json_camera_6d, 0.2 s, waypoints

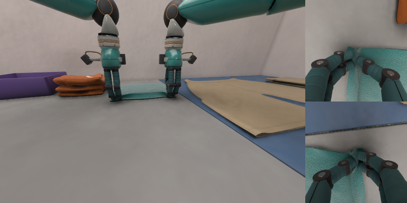R 67 -37 393, -1 92 40, 17 39 -90, 0, tips 0 -8 146, 12 8 147, -12 8 147. L -128 -25 363, 0 92 39, -17 -38 91, 1, tips 0 8 145, 12 -11 147, -12 -8 147. Base. Head 3 23. Camera 138, 0 -92 -39
{"right": {"position": [0.067, -0.037, 0.393], "rotation": [0.986, -0.062, 0.155, 0.167, 0.393, -0.904], "gripper": 0.000, "thumb": [0.000, -0.008, 0.146], "index": [0.012, 0.008, 0.147], "middle": [-0.012, 0.008, 0.147]}, "left": {"position": [-0.128, -0.025, 0.363], "rotation": [-0.985, 0.067, -0.158, -0.172, -0.381, 0.908], "gripper": 0.001, "thumb": [0.000, 0.008, 0.145], "index": [0.012, -0.011, 0.147], "middle": [-0.012, -0.008, 0.147]}, "base": [0.000, 0.000, 0.000], "head": [0.051, 0.399]}

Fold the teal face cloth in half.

{"right": {"position": [0.067, -0.035, 0.395], "rotation": [0.986, -0.062, 0.156, 0.167, 0.392, -0.905], "gripper": 0.000, "thumb": [0.000, 0.022, 0.127], "index": [0.012, -0.017, 0.134], "middle": [-0.012, -0.016, 0.134]}, "left": {"position": [-0.129, -0.023, 0.365], "rotation": [-0.985, 0.066, -0.159, -0.172, -0.382, 0.908], "gripper": 0.000, "thumb": [0.000, -0.020, 0.128], "index": [0.012, 0.013, 0.135], "middle": [-0.012, 0.015, 0.134]}, "base": [0.000, 0.000, 0.000], "head": [0.053, 0.398]}
